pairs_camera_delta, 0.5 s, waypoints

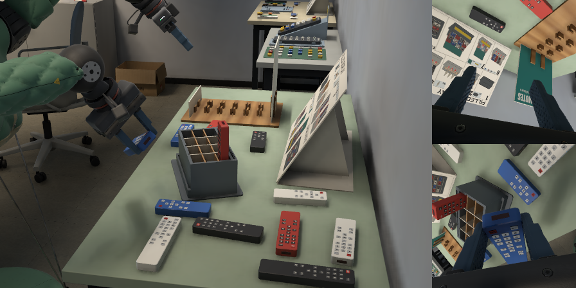R -152 -10 1077, 46 61 64, -60 75 -28, 42. L -86 -288 1469, 64 64 42, -20 -39 90, 68. Base. Camera 617, 0 -92 -39

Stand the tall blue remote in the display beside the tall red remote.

R: position x=+70 y=-89 z=+64 rotation rx=-19.1 ry=-7.4 rz=-27.3 grip=-10 | L: position x=+0 y=+0 z=-1 | base forward=+0 left=-1 turn_left=+0.0
